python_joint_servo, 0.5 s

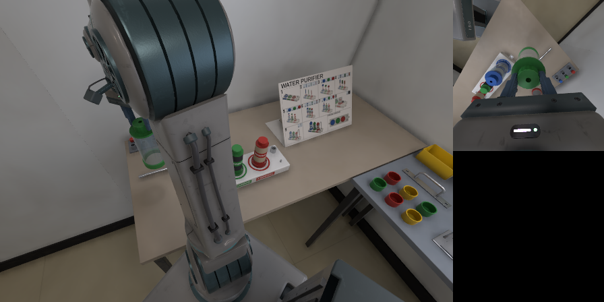R joints 27 5 11 108 -1 68 56, 449 -121 1203, -1 0 -100, 95 31 -1, 45. Torso joints 600. Base. Head -52 49. Camera -29 89 1609, 40 -52 -75, -79 -61 0
arm.servo_j([0.477, 0.088, 0.189, 1.879, -0.024, 1.181, 0.979])
arm.gripper.move(0.045)
torso.move(0.600)
base.move(0.000, 0.000, 0.000)
head.move(-0.910, 0.855)

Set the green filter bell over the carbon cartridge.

arm.servo_j([0.563, 0.016, 0.130, 1.820, -0.005, 1.315, 0.430])
arm.gripper.move(0.035)
head.move(-0.908, 0.855)
